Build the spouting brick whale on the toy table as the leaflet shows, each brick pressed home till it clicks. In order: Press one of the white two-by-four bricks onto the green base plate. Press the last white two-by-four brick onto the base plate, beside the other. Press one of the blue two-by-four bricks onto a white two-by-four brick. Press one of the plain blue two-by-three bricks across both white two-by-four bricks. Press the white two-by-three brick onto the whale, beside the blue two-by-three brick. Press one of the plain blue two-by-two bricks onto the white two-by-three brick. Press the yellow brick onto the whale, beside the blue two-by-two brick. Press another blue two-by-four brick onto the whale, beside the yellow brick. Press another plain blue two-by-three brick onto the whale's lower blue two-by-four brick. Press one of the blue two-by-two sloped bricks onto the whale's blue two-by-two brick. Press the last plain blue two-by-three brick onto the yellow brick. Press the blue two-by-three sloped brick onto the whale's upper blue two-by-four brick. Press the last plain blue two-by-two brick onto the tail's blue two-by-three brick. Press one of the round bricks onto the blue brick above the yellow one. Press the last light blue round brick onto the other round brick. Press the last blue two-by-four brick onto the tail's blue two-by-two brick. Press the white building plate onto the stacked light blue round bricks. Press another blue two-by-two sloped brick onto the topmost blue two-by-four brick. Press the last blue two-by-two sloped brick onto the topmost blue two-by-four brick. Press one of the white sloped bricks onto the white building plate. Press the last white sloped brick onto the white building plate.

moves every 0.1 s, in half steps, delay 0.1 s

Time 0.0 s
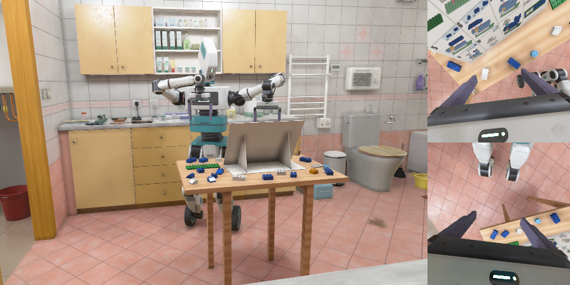C512 R480564753500600500597500474128e410510779 L583576714500600500403500526128e613501782

hold
R500496500 L500496500
R500484500e500484500 L500484500e500484500
R500470500e500468500 L500468500e500468500
R500458500e500458500 L500456500e500458500
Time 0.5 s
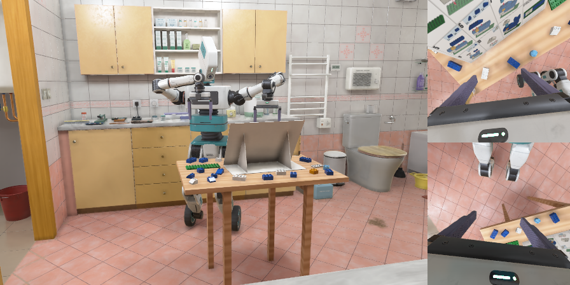C512 R480562753500600500597500474128e411508779 L583573714500600500403500526128e613499783

R500448500e501454502 L500450500e498456501
R500452500e501458502 L500454500e498458501
R500460500e500462500 L500460500e500462500
R500464500e500462500 L500464500e502462499
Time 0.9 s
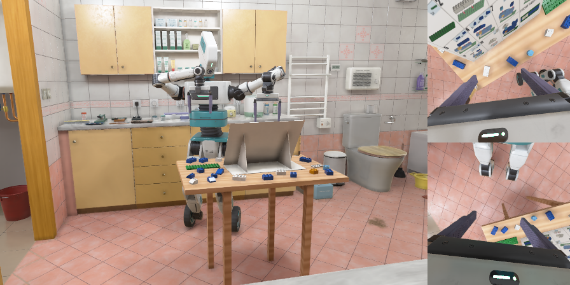C512 R480551753500600500597500474128e411499779 L583563714500600500403500526128e613490783

R500460500e500460500 L500462500e500460500
R500462500e500462500 L500462500e500462500
R500462500e500462500 L500462500e500462500
R500464500e500462500 L500464500e500462500
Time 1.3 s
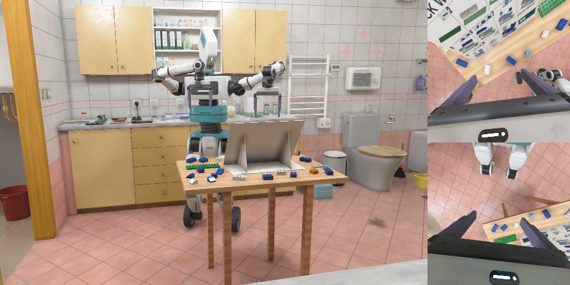C512 R480543753500600500597500474128e411490779 L582554714500600500403500526128e613481783

R500466500e500464500 L500464500e500462500
R500472500e499468498 L500472500e502466499
R500486500e497478499 L500486500e502476499
hold
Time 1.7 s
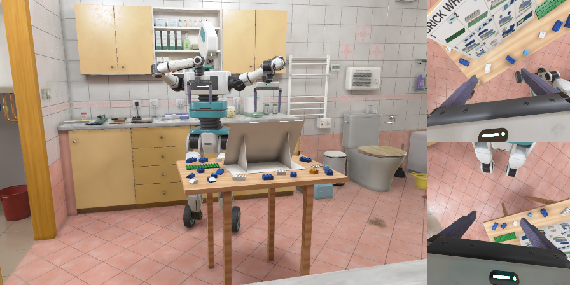C512 R480536753500600500597500474128e411482779 L582548714500600500403500526128e613473783

R500500500
hold
hold
hold
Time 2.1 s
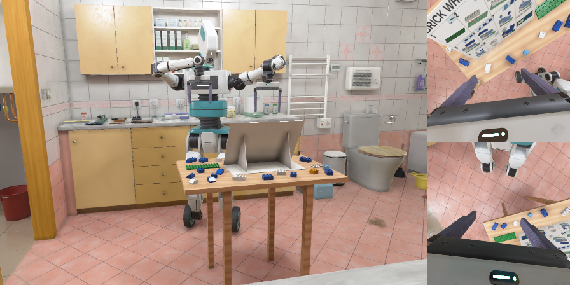C512 R480536753500600500597500474128e410481779 L583548714500600500403500526128e613472782

B500500507
B500500521
L503500501 B500500539
L504500503 B500500552
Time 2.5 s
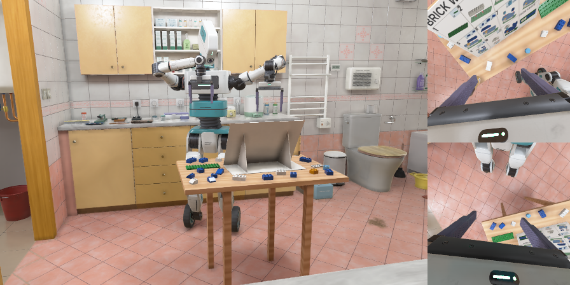C512 R484536753500600500598500478128e412481776 L588548718500600500402500522128e615472786

R503500501 L504500503 B500500559
B500500559
B500500553
B500500540
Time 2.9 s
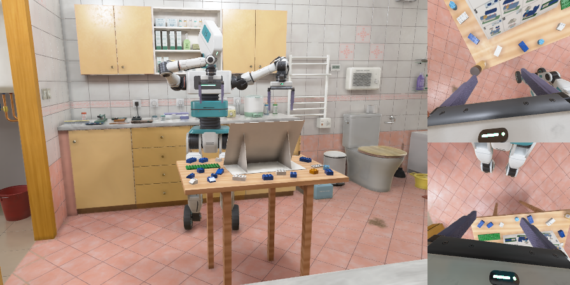C512 R501536752500600500600500496128e425481763 L609548737500600500400500504128e624472807

B500500522
L496500497 B501500508
R497500499 B506500509
B513500521
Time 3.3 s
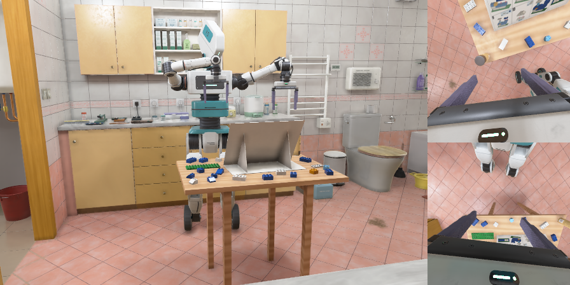C512 R507536752500600500600500502128e433481757 L616548743500600500400500498128e626472818

B519501534
R503500498 L504502500 B524501545
B530501554
B534502562
